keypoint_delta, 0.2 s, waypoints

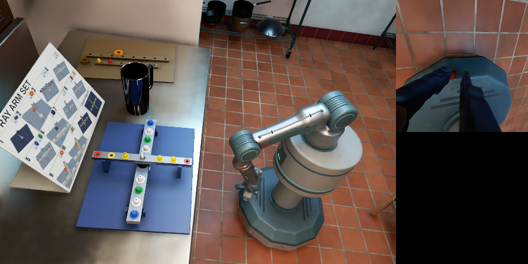R 441 1533 838, 11 96 25, 38 -28 88, 24. Base. Camera 1777, 7 76 64, 100 -10 0

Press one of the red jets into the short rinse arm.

R501512500497501497501499505 B500500500
